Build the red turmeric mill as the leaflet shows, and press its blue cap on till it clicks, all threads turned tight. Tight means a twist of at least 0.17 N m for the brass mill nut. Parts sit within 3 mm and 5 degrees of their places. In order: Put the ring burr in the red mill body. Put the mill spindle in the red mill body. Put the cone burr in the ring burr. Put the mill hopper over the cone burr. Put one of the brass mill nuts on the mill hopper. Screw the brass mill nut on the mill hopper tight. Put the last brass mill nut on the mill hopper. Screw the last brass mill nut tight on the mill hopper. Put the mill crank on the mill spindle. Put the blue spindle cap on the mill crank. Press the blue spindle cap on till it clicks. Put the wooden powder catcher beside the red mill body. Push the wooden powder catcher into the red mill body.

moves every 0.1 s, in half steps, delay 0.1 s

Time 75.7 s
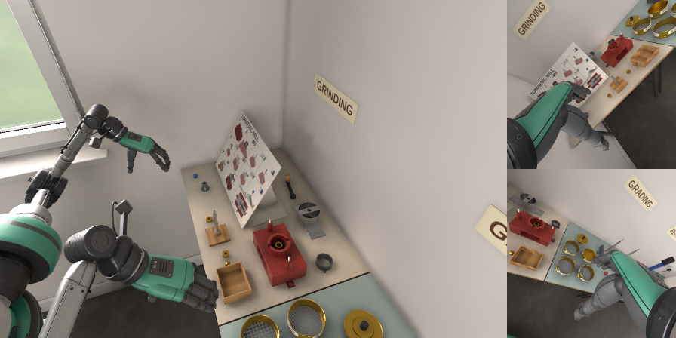C539 R462642325499600500600501508096t515488623i521606624m504606625r487607622l472604602e424618241 L411656441500600499400500492096t515512623i521394624m504394625r487393622l472396602e327665432

hold
Lm500502500
Li498500500m500519499r500511501l500502501
Li496500500m500544485r500542494l502524507
Li495500500m502555462r502563467l506554496
Lm502541456r503551448l507561468
Li498500500m502518469l505539455
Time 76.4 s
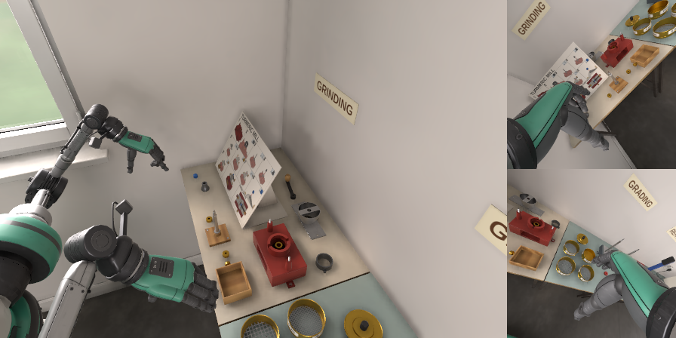C539 R462642325499600500600501508096t515488623i521606624m504606625r487607622l472604602e424618241 L411656441500600499400499492073t515512623i516395624m505452591r489457591l477450598e327665432

Ll501511465
Lm500501494l500499484
Lm500500495r500499495l500499494
Rm500498500 Ll501500497
Ri498500500m500481499r500489501l500498501
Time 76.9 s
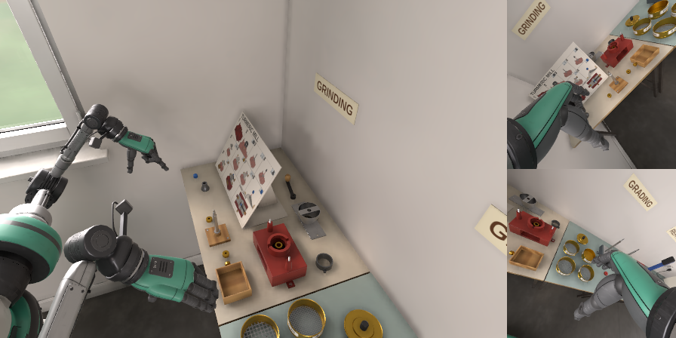C539 R462642325499600500600501508096t515488623i521606624m504606625r487607622l472604602e424618241 L411656441500600499400499492072t515512623i515394624m506457575r490460568l478461561e327665432

Ri496500500m500456485r500458494l502476507
Ri495500500m502445462r502437467l506446496
Rm502459456r503449447l507439468
Ri498500500m502482469r502477457l505461455
Rl501489465
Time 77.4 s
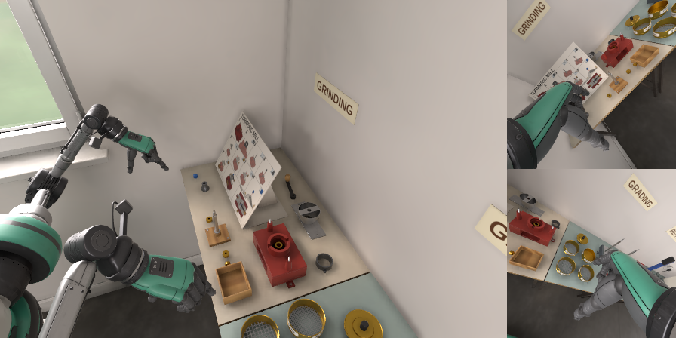C539 R462642325499600500600501508072t515488623i516604624m506545585r490540580l478541587e424618241 L411656441500600499400499492072t515512623i515394624m506457574r490460566l479461560e327665432

Rm500499494r500500496l500500486
Rm500500495r500500498l500502495
R498496500r500500498l500501497 L500496500
R498486500r500500498e496490501 L498486500e508500501
R498472498r500500498l501500498e494478501 L496474501e512492502
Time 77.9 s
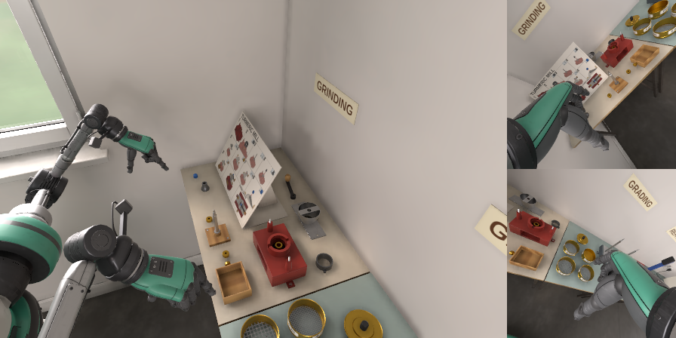C539 R462642325499600500600501508072t515488623i515605624m506543574r490540569l478539561e424617241 L411655441499600499400499492072t515512623i515394624m506457574r490460566l479461560e327665432

R496460499500500498500r500500498e488464500 L496462499500500498500e510480502
R496456499e486460502 L496456499e509470503
R496450501r500501499e486456504 L498450500e515466504
R500448500r500501499e486452502 L502448500e510458502
R500452500e486450500 L502452500e502454502
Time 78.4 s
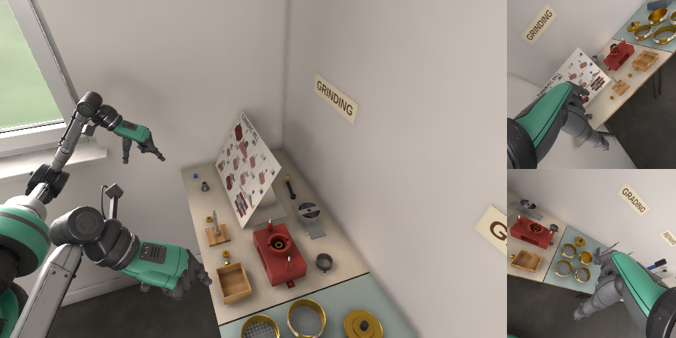C539 R461629325500600500600500509072t515488623i515605624m506543574r490540567l479539560e421606242 L411643441500600499400500492072t515512623i515394624m506457574r490460566l479461560e332657434

R500454498e486452500 L500454498e498454500
R500452500e486452502 L498452498e500456500
R502454500e488454502 L500454500e500456500
R502456500e488454502 L502454500e500456500
R502456500e488454502 L502454500e500456500
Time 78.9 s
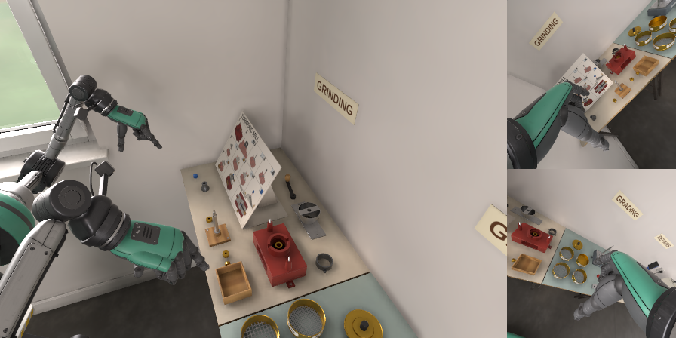C539 R461617325500600500600500509072t515488623i515605624m506543574r490540566l479539560e417594243 L411631441500600499400500492072t515512623i515394624m506457574r490460566l479461560e332645434

R500458500e490456502 L500456500e500458500
R500456500e490454502 L500456500e500458500
R500456500e490454502 L500456500e500456500
R500458500e492456501 L500458500e500458500
R500458500e492458501 L500458500e500458500
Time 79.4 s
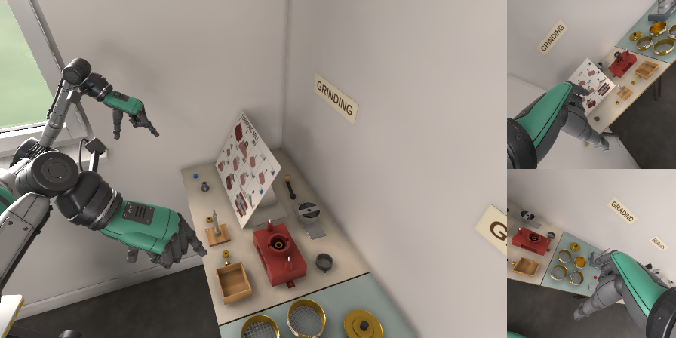C539 R462606325500600500600500508072t515488623i515605624m506543574r490540566l479539560e415582243 L411620441500600499400500492072t515512623i515394624m506457574r490460566l479461560e332634434

R502458500e492458501 L500458500e502460500
R502460500e494460501 L502458500e502460500
R502458500e494458501 L502456500e504460499
R500462500e496458501 L500460500e502462498
R500458498e494454501 L500458500e504460497
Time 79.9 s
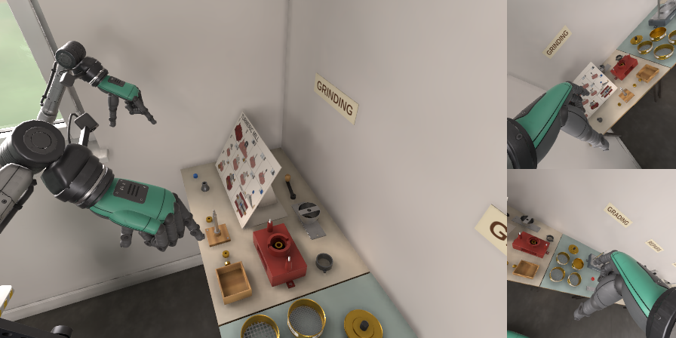C539 R462596325500600500600500508072t515488623i515605624m506543574r490540566l479539560e414574244 L411610441500600499400500492072t515512623i515394624m506457574r490460566l479461560e332626434

R500458500e496454501 L500458500e506460497
R502460500e496456499 L502460500e506464497
R502470500500500502500e500462498 L502470500e505472495
R502482500e500476498 L502480500e509486495
R500492500 Le512498496
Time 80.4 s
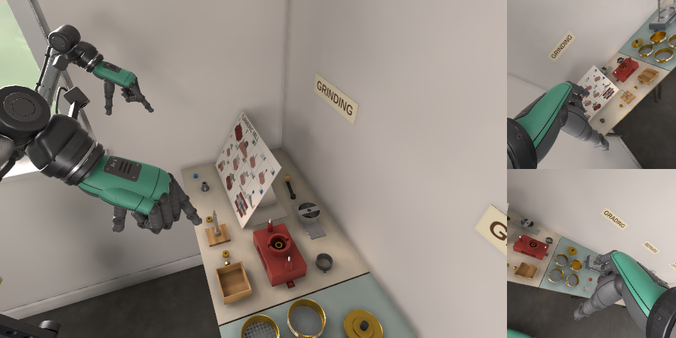C539 R462587325499600500600501508072t515488623i515605624m506543574r490540566l479539560e413561244 L411600441500600499400500492072t515512623i515394624m506457574r490460566l479461560e334616433

hold
hold
hold
hold
hold
B501500500
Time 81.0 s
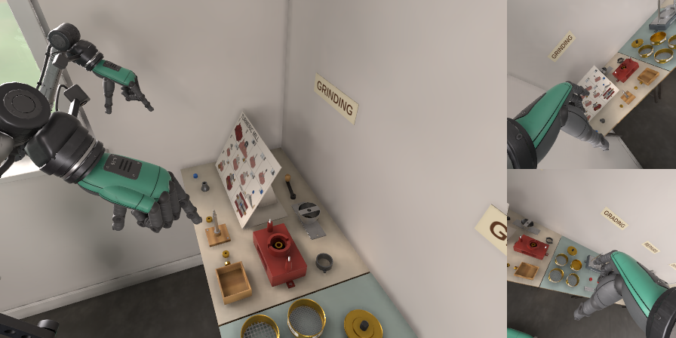C539 R462587325499600500600501508072t515488623i515605624m506543574r490540566l479539560e413562244 L411601441500600499400500492072t515512623i515394624m506457574r490460566l479461560e335616433

B504500502
B509500504
B515501507
B520501509
R508502501 B525502511
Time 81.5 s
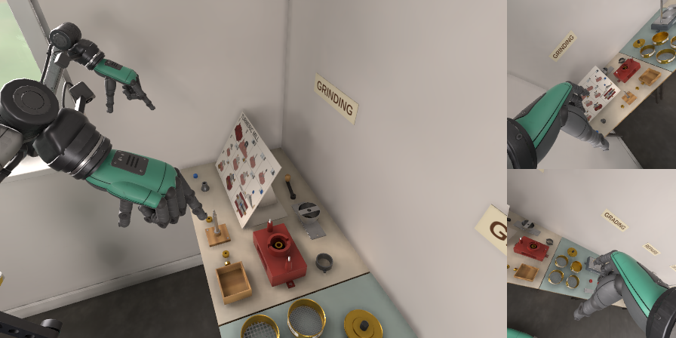C539 R465586327499600500600501510072t515488623i515605624m506543574r490540566l479539560e416561245 L413600442500600499400500490072t515512623i515394624m506457574r490460566l479461560e337616433

B530502513
L502500500 B534502515
B537502517
B540502519
B542502520
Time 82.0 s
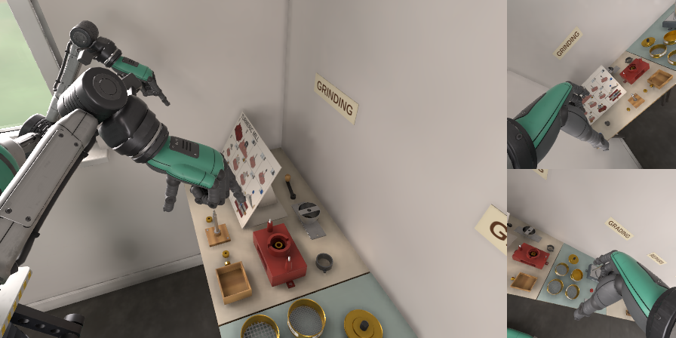C539 R481587336499600500599501515072t515488623i515605624m506543574r490540566l479539560e435562251 L423600449500600499401500485072t515512623i515394624m506457574r490460566l479461560e346617435

B544502520
B546503520
B547503521
B546503521
B545503521
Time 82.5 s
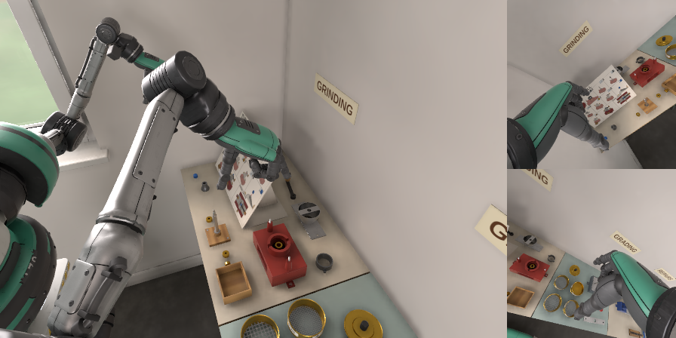C539 R502587350499600500598501522072t515488623i515605624m506543574r490540566l479539560e461561261 L435600458500600499402500478072t515512623i515394624m506457574r490460566l479461560e359616439

B544503520
B542502519
B539502517
B536502516
B532502515
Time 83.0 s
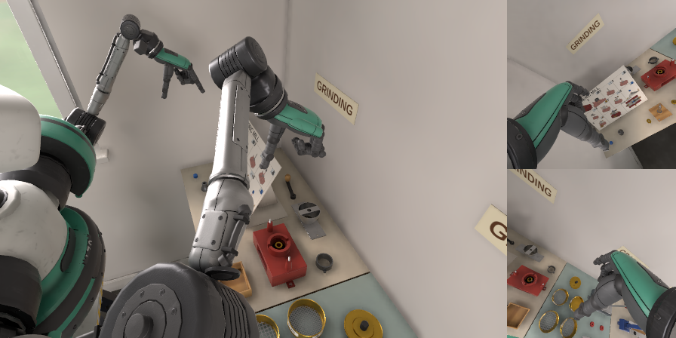C539 R520587364499600500596501528072t515488623i515605624m506543574r490540566l479539560e485561273 L446601467500600499404500472072t515512623i515394624m506457574r490460566l479461560e372616443

B528502513
B523501510
B518501508
B513500506
B508501504
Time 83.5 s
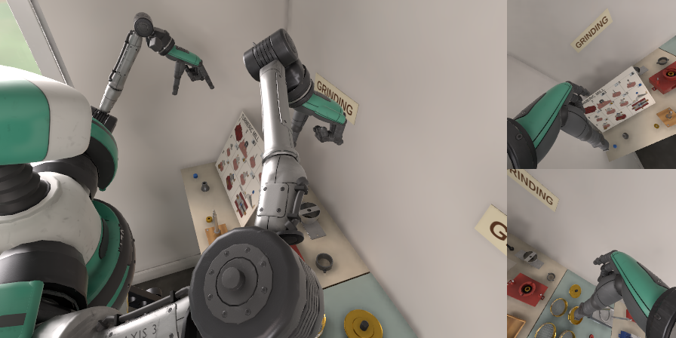C539 R530587373499600500595501532072t515488623i515605624m506543574r490540566l479539560e501561282 L452601474500600499405500468072t515512623i515394624m506457574r490460566l479461560e380616447

hold
hold
hold
hold
hold
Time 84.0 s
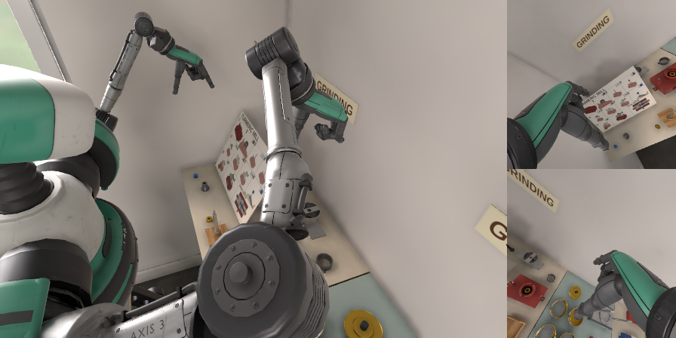C539 R530587374499600500595501533072t515488623i515605624m506543574r490540566l479539560e502561283 L452600474500600499405500467072t515512623i515394624m506457574r490460566l479461560e380616447

hold
hold
R496502503502500502500
R489506508507500507500
R480512513512498514500
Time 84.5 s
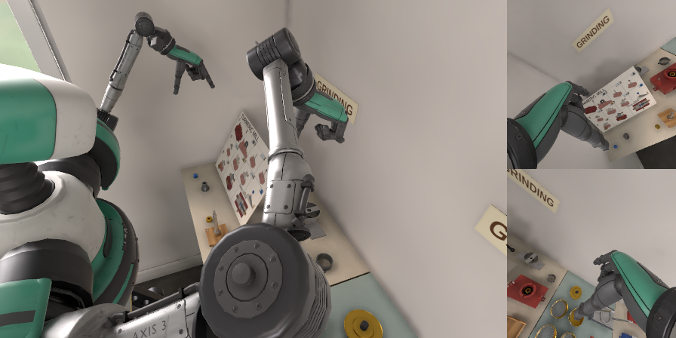C539 R530587374498600501595501533072t515488623i515605624m506543574r490540566l479539560e502562283 L452600474500600499405500467072t515512623i515394624m506457574r490460566l479461560e380616447

R473518520518498522500e507514491
R464522526523498529500e506512487
R452524532528500538500e508516485
R440520534534500547500e511526482
R433512535539504555500e515536477
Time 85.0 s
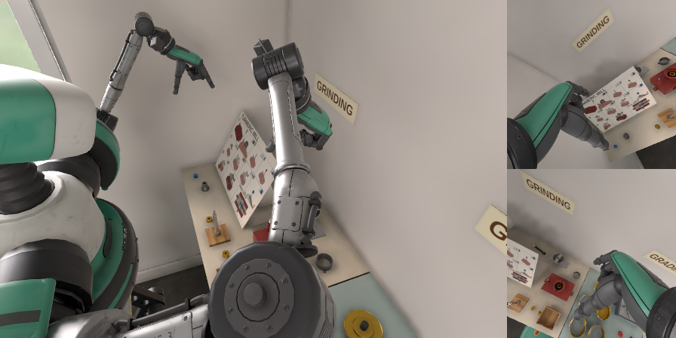C539 R518592382470593522591521536072t515488623i515606624m506543574r490540566l479539560e504566280 L452600474500600499405500467072t515512623i515394624m506457574r490460566l479461560e380616447

R425504536540506565500e514540476
R420490535542510574500e512538474
R420474531543514584500e512542470
R425454524543518593500e511548466
R436434516540522603500e509550464
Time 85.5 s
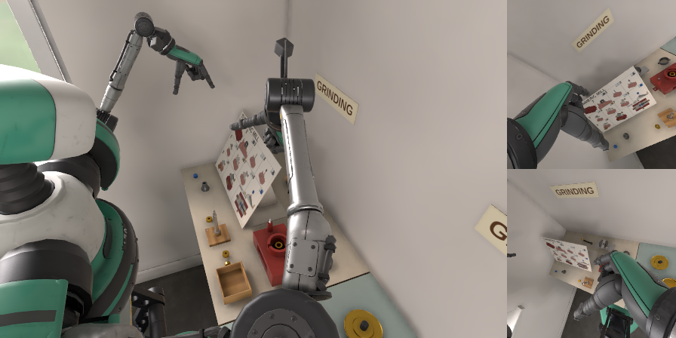C539 R497586391428543554567561542072t515488623i515606624m506543574r490540566l479539560e508576273 L452600474500600499405500467072t515512623i515394624m506457574r490460566l479461560e380616447

R453420507538524612500e506552463
R475406498535526620500e504554463
R504392489534526626500e501550457
R535390478532528631500e498550458
R568392467531528633500e496550458
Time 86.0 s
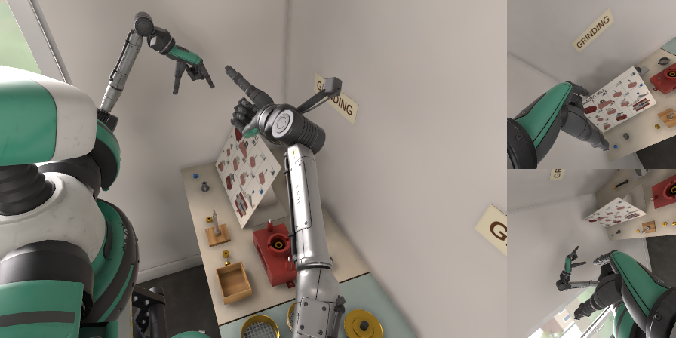C539 R492562392441459569505584554072t515488623i515606624m506543574r490540566l479539560e508586266 L452600474500600499405500467072t515512623i515394624m506457574r490460566l479461560e380617447

R594404455529528633500e492544459
R619420445528530631500e490538461
R634432437528532627500e488524461
R639470430523534624500e488526463
R634496425518534619500e489520467
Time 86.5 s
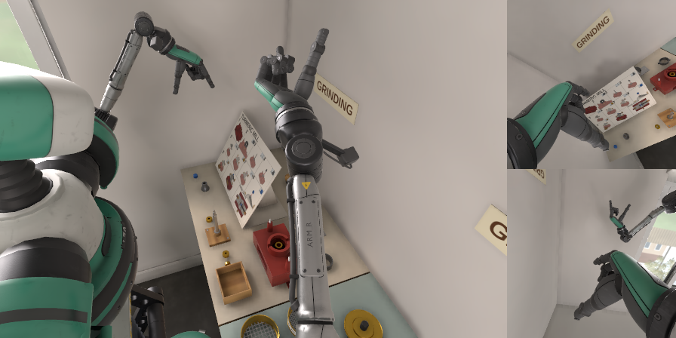C539 R527540377544429556447530579072t515488623i515606624m506543574r490540566l479539560e506596253 L452601474500600499405500468072t515512623i515394624m506457574r490460566l479461560e380616447

R620524423513534613500e489516469
R600554424509532610500e487514470
R574580428503530609500e488512472
R547600436498526608500e491510481
R522622444496524608500e494514489
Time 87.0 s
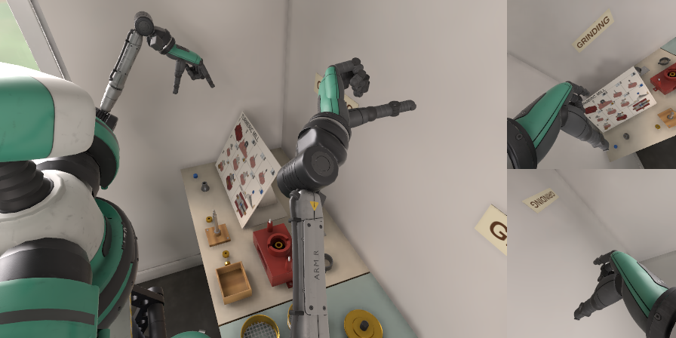C539 R551554360593491535464483592072t515488623i515606624m506543574r490540566l479539560e503598247 L452600474500600499405500467072t515512623i515394624m506457574r490460566l479461560e380616447

R498634458497526610500e497516496
R482638472501530609500e501518508
R472632488505532600500e506524523
R472620500509536586500
R474598512511538571500
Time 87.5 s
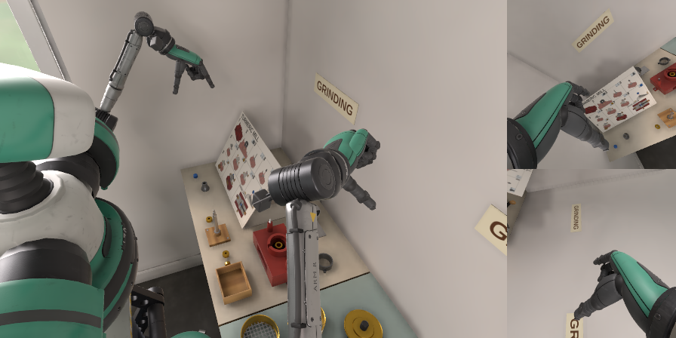C539 R547594351565575514516468594072t515488623i515606624m506543574r490540566l479539560e503605248 L452601474500600499405500467072t515512623i515394624m506457574r490460566l479461560e380616447

R478582518513538561500
R481570519512536551500
R483562519513536543500
R483554521511534535500
R485546521511530529500
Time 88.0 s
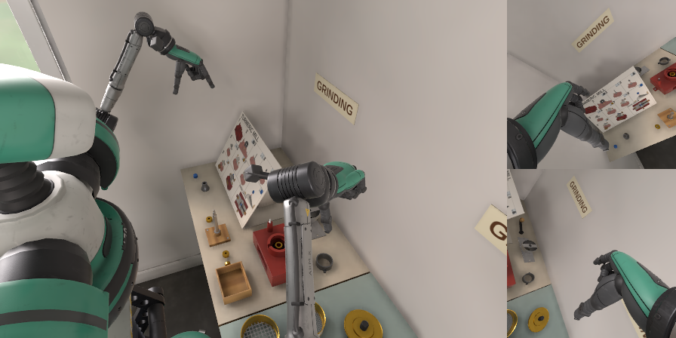C539 R541611355533594509554474580072t515488623i515606624m506543574r490540566l479539560e504610255 L452600474500600499405500467072t515512623i515394624m506457574r490460566l479461560e380616447

R487538518510526525500
R490532514507524521500
R492526511506520515500
R493518509504516512500
R493512505503510508500
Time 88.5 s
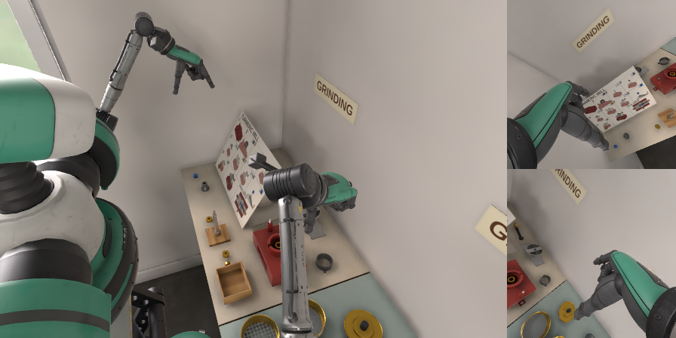C539 R537620359516598510574481565072t515488623i515606624m506543574r490540566l479539560e504615262 L452600474500600499405500467072t515512623i515394624m506457574r490460566l479461560e380616447

R496506503503506506500
R498504502
hold
hold
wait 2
Le510508500
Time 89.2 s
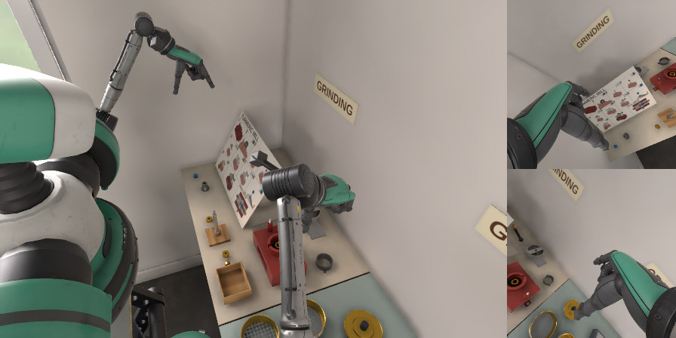C539 R537622360513598511577483562072t515488623i515606624m506543574r490540566l479539560e504616263 L452600474500600499405500467072t515512623i515394624m506457574r490460566l479461560e380616447

Le520514501
L502500500t500498500i500501500e524516500
L516514483t500493502i500507502e516518498
L537532464t500488501i500511501
L558552446t500488501i500512501
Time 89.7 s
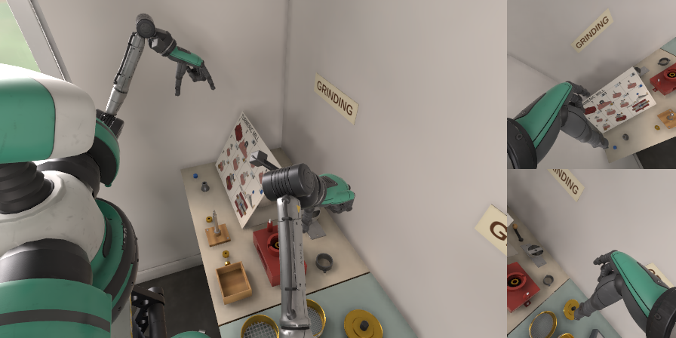C539 R537622360513598511577483562072t515488623i515606624m506543574r490540566l479539560e504616263 L454602472500600499405500467065t515508624i516399625m506457574r490460566l479461560e384619447

R500498498 L575562436500498500500t500492501i500508501m500500499r500500499l500499499
L583570433t500501500i500501500m500500501
L585570432500498502500t500498500i500503500m500500501
L579566437t500499499
L574560442l500501501
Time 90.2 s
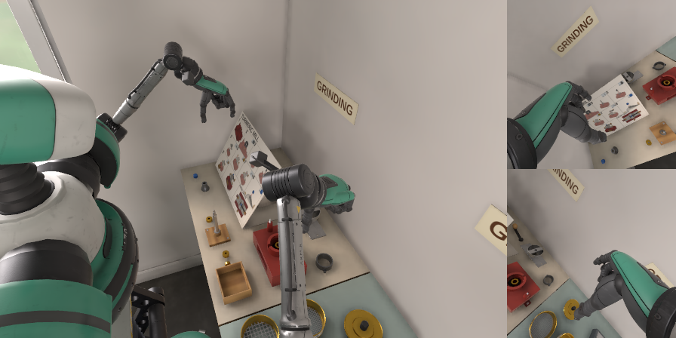C539 R537622360513598511577483562072t515488623i515606624m506543574r490540566l479539560e504616263 L475620455498600500406498466049t515498625i516410626m506457575r490460566l479460559e386622446

L576562444500498500500t500499500i500502500
L580566441t500486501i500515500m500500498r500500499l500500499e533470517
Re502492498 L584572438502498500500t500497500i500502500m500500499r500500501l500499500e556500508
L588574438t500501500i500496500r500500501e576538492
L589576438500498498500t500506499m500500501l500500501e587560476
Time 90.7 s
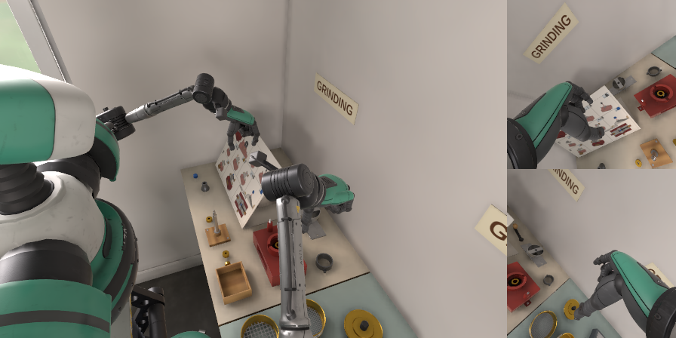C539 R536622360513598511577483562072t515488623i515606624m506543574r490540566l479539560e505616263 L493636442496600501406497465039t515491625i516417626m506457573r490460566l479461559e392618449

L588576438
L582574441500496500500
L576570444
L575570446
L577572448500498498500
